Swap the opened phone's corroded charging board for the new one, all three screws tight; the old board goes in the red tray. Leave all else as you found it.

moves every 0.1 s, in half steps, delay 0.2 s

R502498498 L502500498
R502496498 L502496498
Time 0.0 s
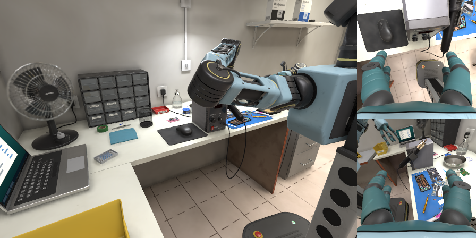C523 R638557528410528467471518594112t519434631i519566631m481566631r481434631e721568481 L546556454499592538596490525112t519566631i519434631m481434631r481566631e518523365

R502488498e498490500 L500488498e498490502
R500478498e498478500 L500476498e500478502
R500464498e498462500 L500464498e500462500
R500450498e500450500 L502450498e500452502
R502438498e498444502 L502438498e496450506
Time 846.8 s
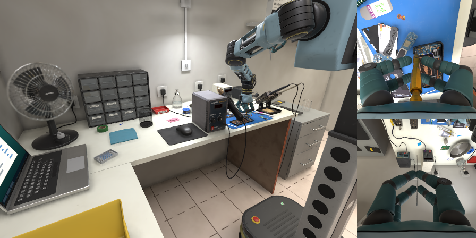C523 R644510553473582551412500453000t519493630i519506630m481509630r481493631e735471520 L602605523501600500546500411014t519515609i519485609m481487608r481513608e563512469

L521502487498358500500
L521502489498364500500
L516502493498400500500
L510502495500442500500
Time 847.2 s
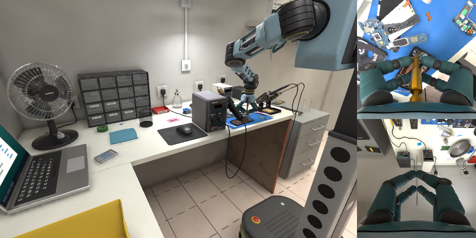C523 R644510553473582551411500453000t519493630i519506630m481509630r481493631e735471520 L605605521500600500592500460013t519515609i519485609m481486609r481514609e563513468

hold
L500502496
hold
hold
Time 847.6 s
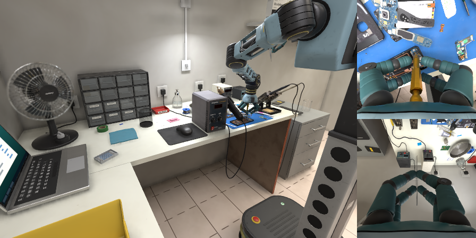C523 R644510553473582551411500453000t519493630i519506630m481509630r481493631e735471520 L607605520500600500600500503013t519515609i519485609m481486609r481514609e564514468

hold
Lt500495500i500505500m500505500r500495500
L498502498500502500500
Lt500495500i500505500r500495500
L498502498500504500500t500501500i500500499m500505500r500495500
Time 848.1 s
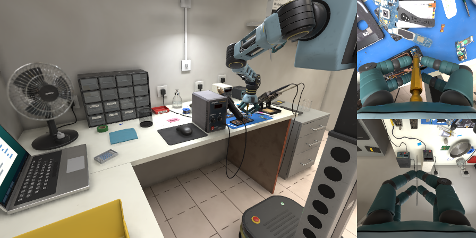C523 R644510553473582551412500453000t519493630i519506630m481509630r481493631e735471520 L607605520500600500600499503010t519513609i519487609m481488609r481513609e564514468

Lt500501500i500500499m500505500r500495500
L496502498498512500500r500495500
L490502499498546500500t500498499i500503498m500500499r500499499
L484502499500586502500t500495497i500507496m500503496r500497496
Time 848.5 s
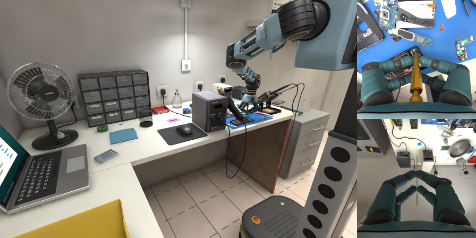C523 R644510553473582551411500453000t519493630i519506630m481509630r481493631e735471520 L607605520500600501600499502008t519512609i519487609m481493609r481508609e564514468

L478502503500618500500t500494496i500510494m500506494r500494494
L476502508500634500500t500494496m500507494r500493494
L479502511500640500500i500509494
L481502515500642500500m500506496
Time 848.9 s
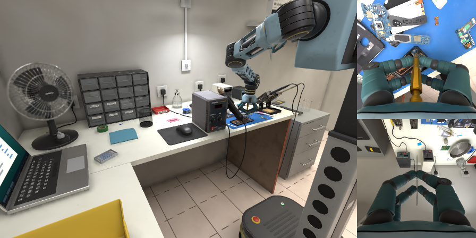C523 R644510553473582551411500453000t519493630i519506630m481509630r481493631e735471520 L605606520500600500594500467005t519510609i519489609m481494607r481506608e563513468

L485502517500644500500
L489502519500644500500
L493502520500642502500
L499502520500636502500
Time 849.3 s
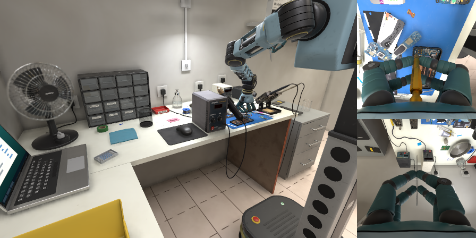C523 R644510553473582551411500453000t519493630i519506630m481509630r481493631e735471520 L602606523501600500537500407004t519510608i519490609m481494607r481505607e564512469

L501502514500600502500
L501502508500558500500
hold
L498502498
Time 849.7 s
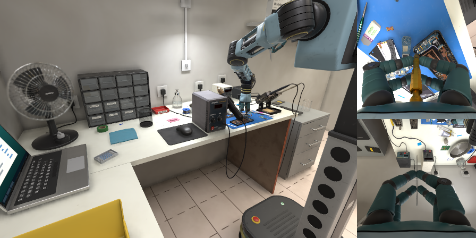C523 R644510553473582551411500453000t519493630i519506630m481509630r481493631e735471520 L602606526500600500475500403004t519510608i519490609m481494607r481505607e567511470

hold
hold
L500498498500500500500
hold
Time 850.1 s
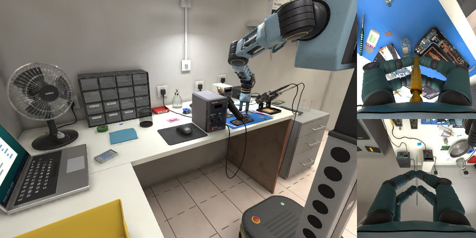C523 R644510553473582551412500453000t519493630i519506630m481509630r481493631e735471520 L602606527501600500465500406004t519510608i519490609m481494607r481505607e567512470

hold
hold
L498502496t500497498i500505497m500504498r500496498
L498502496502498502500t500499500i500501500m500501500r500499500
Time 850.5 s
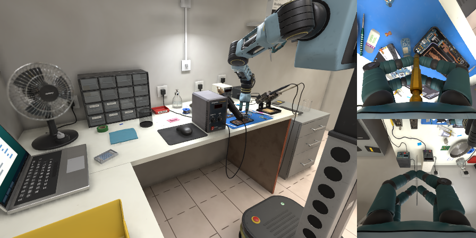C523 R644510553473582551411500453000t519493630i519506630m481509630r481493631e735471520 L602605527501600500465500406004t519510608i519490609m481494607r481505607e567512470

L498504496t500502500i500498500m500498500r500502500
L498504494500490502500t500504500i500496500m500496500r500504500
L497504488500454500500t500504499i500496499m500496499r500504499
L497504482500414500500
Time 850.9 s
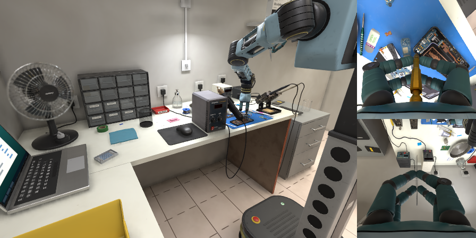C523 R644510553473582551411500453000t519493630i519506630m481509630r481493631e735471520 L602605527500600500466500406007t519512609i519488609m481493608r481507608e567511470

L498502476500382500500t500501500i500499500m500496500r500505500
L502502474500366500500m500496501r500504501
L506502474500360500500r500504501
L509504477500366500500m500498501r500502501
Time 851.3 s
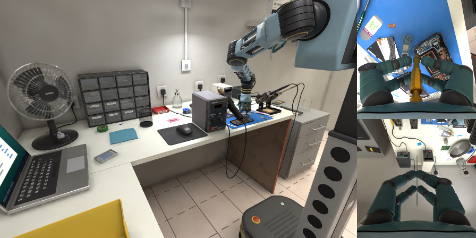C523 R644510553473582551412500453000t519493630i519506630m481509630r481493631e735471520 L601606525500600500510500400014t519515608i519485609m481489607r481511608e564511469

L509504481500400500500
Lm500499501
L502502494
hold
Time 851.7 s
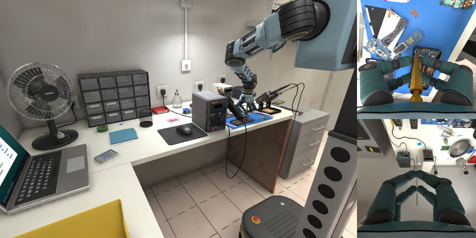C523 R644510553473582551412500453000t519493630i519506630m481509630r481493631e735471520 L603606522500600501569500427013t519515609i519485609m481486608r481514609e563512468

hold
hold
Lt500495500i500505500m500505500r500495500
L500502496498502500500
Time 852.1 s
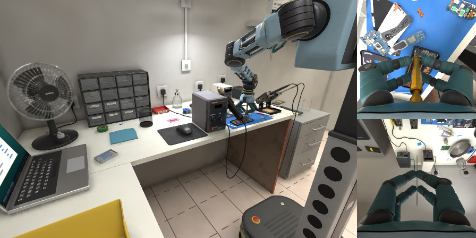C523 R644510553473582551411500453000t519493630i519506630m481509630r481493631e735471520 L603606521500600501573500432013t519515609i519485609m481486609r481514609e563512468

Li500505500
L498504498500504500500t500501500i500500499m500505500r500495500
L498504498500504500500i500500499m500505500r500495500
L498504498500512502500m500505500
